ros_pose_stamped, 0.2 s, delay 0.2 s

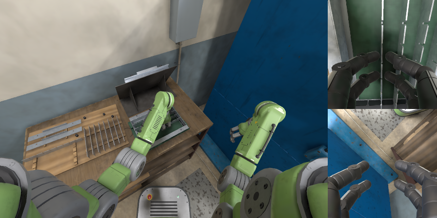R 385 -410 107, 0 0 -100, 22 97 0, 40, tips 18 -28 146, 18 28 147, -18 28 147, -18 -28 147. L 501 10 56, 3 3 -100, 88 48 4, 8, tips 19 12 146, 18 -12 147, -18 -11 146, -18 12 146. Base. Head 0 53. Camera 98 8 765, 60 0 -80, 0 -100 0
right_pose: {position: {x: 0.3847, y: -0.4097, z: 0.1071}, orientation: {x: -0.113, y: -0.994, z: 0.000, w: 0.002}}
right_gripper: {position: 0.0400}
right_thumb: {thumb_x: 0.0184, thumb_y: -0.0281, thumb_z: 0.1464}
right_index: {index_x: 0.0184, index_y: 0.0279, index_z: 0.1467}
right_middle: {middle_x: -0.0184, middle_y: 0.0279, middle_z: 0.1467}
right_ring: {ring_x: -0.0184, ring_y: -0.0279, ring_z: 0.1468}
left_pose: {position: {x: 0.5007, y: 0.0100, z: 0.0557}, orientation: {x: 0.508, y: 0.861, z: 0.019, w: 0.007}}
left_gripper: {position: 0.0080}
left_thumb: {thumb_x: 0.0187, thumb_y: 0.0120, thumb_z: 0.1464}
left_index: {index_x: 0.0184, index_y: -0.0121, index_z: 0.1467}
left_middle: {middle_x: -0.0184, middle_y: -0.0114, middle_z: 0.1463}
left_ring: {ring_x: -0.0184, ring_y: 0.0115, ring_z: 0.1463}
base: {forward: 0.0000, left: 0.0000, turn_left: 0.000}
head: {pan: 0.000, tilt: 0.933}

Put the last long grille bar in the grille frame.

right_pose: {position: {x: 0.3844, y: -0.4096, z: 0.1073}, orientation: {x: -0.113, y: -0.994, z: 0.001, w: 0.002}}
right_gripper: {position: 0.0401}
right_thumb: {thumb_x: 0.0184, thumb_y: -0.0283, thumb_z: 0.1464}
right_index: {index_x: 0.0184, index_y: 0.0282, index_z: 0.1468}
right_middle: {middle_x: -0.0184, middle_y: 0.0282, middle_z: 0.1468}
right_ring: {ring_x: -0.0184, ring_y: -0.0283, ring_z: 0.1468}
left_pose: {position: {x: 0.4873, y: 0.0677, z: 0.0907}, orientation: {x: 0.512, y: 0.859, z: 0.017, w: 0.005}}
left_thumb: {thumb_x: 0.0187, thumb_y: 0.0121, thumb_z: 0.1464}
left_index: {index_x: 0.0184, index_y: -0.0120, index_z: 0.1468}
left_middle: {middle_x: -0.0184, middle_y: -0.0109, middle_z: 0.1463}
left_ring: {ring_x: -0.0184, ring_y: 0.0110, ring_z: 0.1464}
